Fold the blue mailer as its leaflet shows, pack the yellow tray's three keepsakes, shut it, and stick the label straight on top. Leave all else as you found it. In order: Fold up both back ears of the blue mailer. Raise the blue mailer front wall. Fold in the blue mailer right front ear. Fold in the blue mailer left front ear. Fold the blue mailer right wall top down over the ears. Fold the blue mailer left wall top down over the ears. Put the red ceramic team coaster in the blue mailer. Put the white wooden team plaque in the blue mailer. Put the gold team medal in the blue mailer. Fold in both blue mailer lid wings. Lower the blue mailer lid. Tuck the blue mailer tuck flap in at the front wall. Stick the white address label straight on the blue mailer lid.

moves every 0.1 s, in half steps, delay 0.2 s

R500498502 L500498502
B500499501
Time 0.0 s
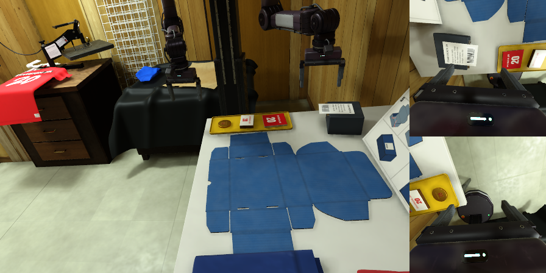C532 R463621512500600500404500527110e451565603 L587611480500600500404500527110e562564567

B502496505
R497500504 L497498504 B504491509
B506487514
B507483518
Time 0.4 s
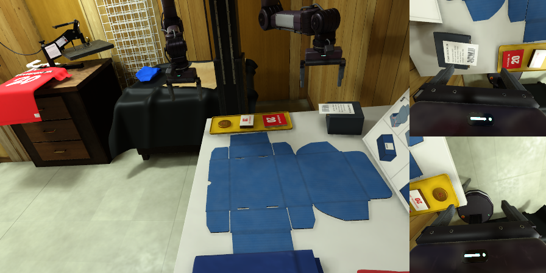C532 R463621512500600500403500526110e451565602 L587611481500600500403500526110e562564567

B509478522
B511474527
B513471531
B515468535
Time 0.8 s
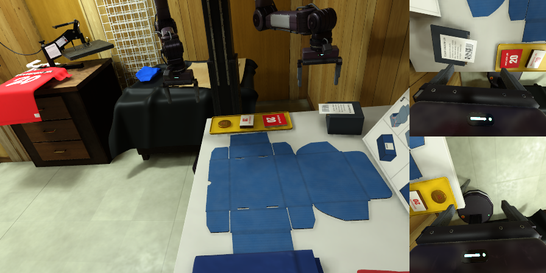C532 R459621508500600500402500520110e443565598 L586611485500600500402500520110e556564569

B517464539
B519460543
B520457546
B521454549
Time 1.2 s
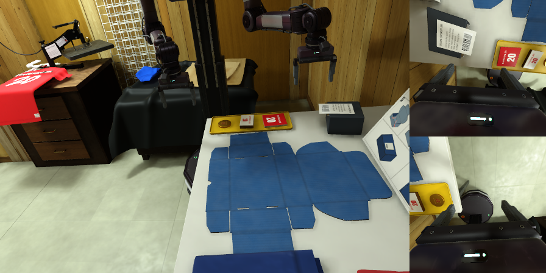C532 R456621500500600500400500508110e430565588 L584611491500600500400500509110e545564572

B523451552
B525448556
B526446559
L498498500 B527443561
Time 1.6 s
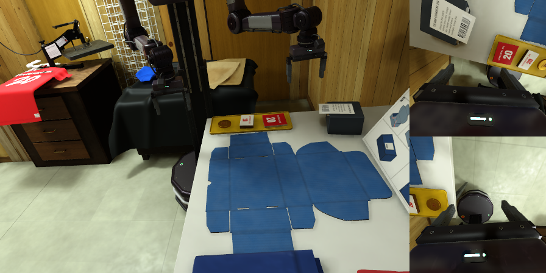C532 R451621488500600500400500493110e412565572 L579611500500600500400500493110e529564573

B528441563
B529440565
B530439567
B531437568
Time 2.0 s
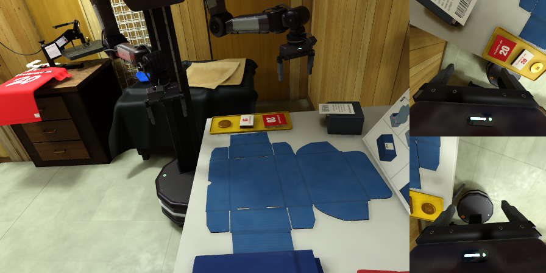C532 R448621473500600500404500474110e395565548 L571611509500600500403500474110e509564571

B532436570
B532435571
B532434571
B533434571
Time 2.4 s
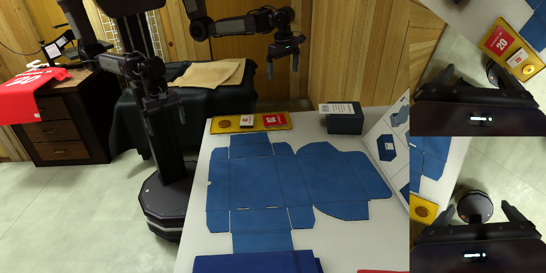C532 R449621456500600500411500454110e381565518 L562611517500600500411500454110e487564565

B533434572
B532434571
B532435571
B532436570
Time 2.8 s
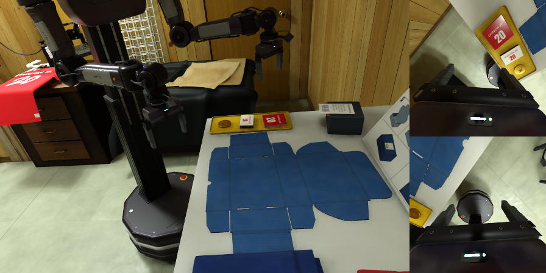C532 R453621439500600500424500435110e373565485 L549611523500600500424500435110e466564554

B531437569
B530438567
B529439565
B529441563
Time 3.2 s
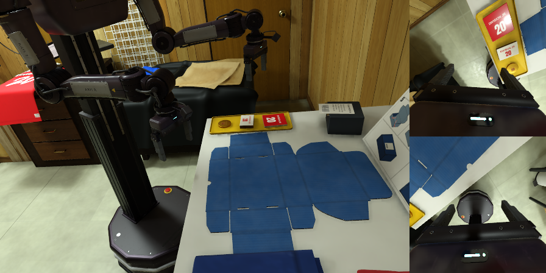C532 R461621424500600500440500420110e373565451 L537611527500600500439500421110e449564539

B528444561
B526446559
B524448556
B523450553
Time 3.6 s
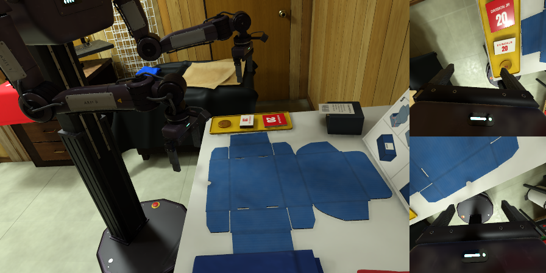C532 R470621411500600500456500410110e379565420 L525611527500600500456500410110e436564521

B522453551
B520457547
B519460543
B517463539
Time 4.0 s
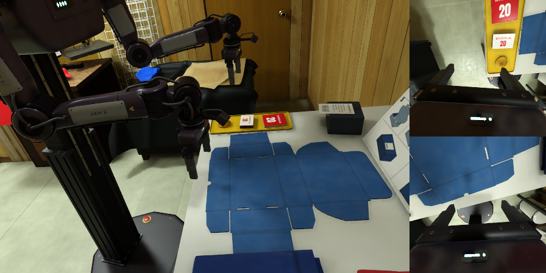C532 R480621403500600500471500404110e389565396 L515611526500600500471500404110e428564505

B515467536
B513471531
B511474527
B509478523
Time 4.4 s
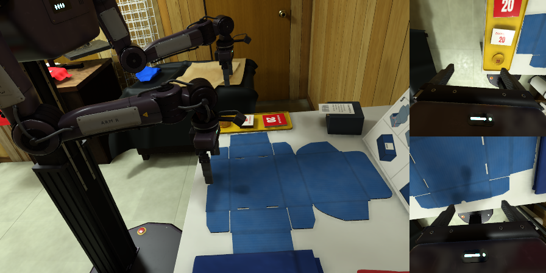C532 R488621398500600500483500401110e398565380 L508611524500600500483500402110e424564493

B508482519
B506487515
B504491510
B502495505
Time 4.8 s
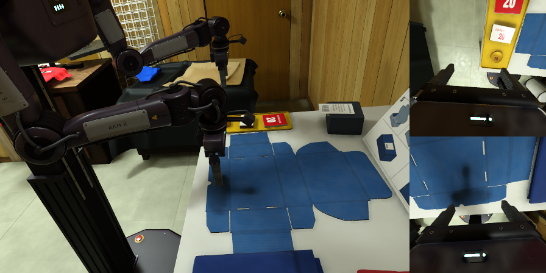C532 R493621395500600500490500400110e406565369 L504611523500600500490500401110e422564484

hold
hold
B500500501
B503498506
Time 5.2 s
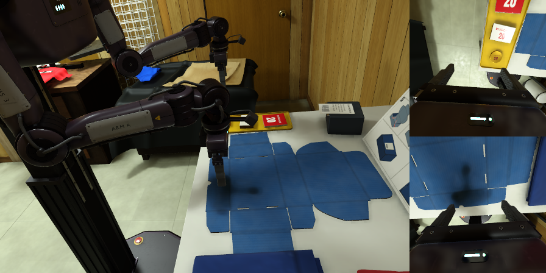C532 R494621395500600500491500400110e407565368 L503611523500600500491500400110e422564483

B506495512
B506494513
hold
hold
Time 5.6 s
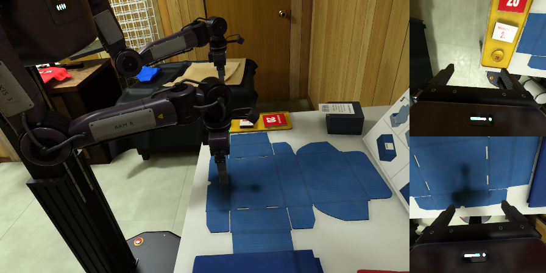C532 R496621396500600500493500400110e409565367 L502611524500600500493500400110e422564483

hold
hold
hold
hold
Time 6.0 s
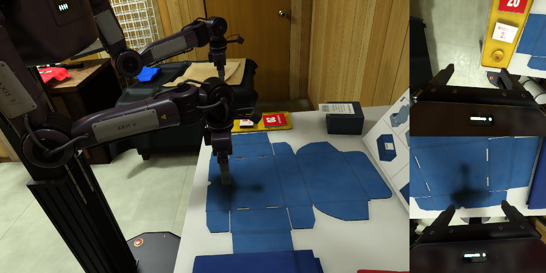C532 R496621396500600500494500400110e410565366 L502611524500600500494500400110e422564482

hold
hold
hold
hold
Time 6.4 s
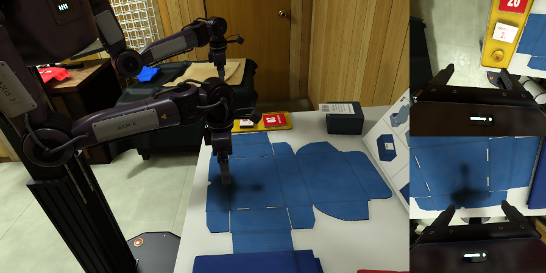C532 R497621396500600500494500400110e411565367 L502611524500600500494500400110e422564482

hold
R498498498
Re504508503 Le504508503
hold
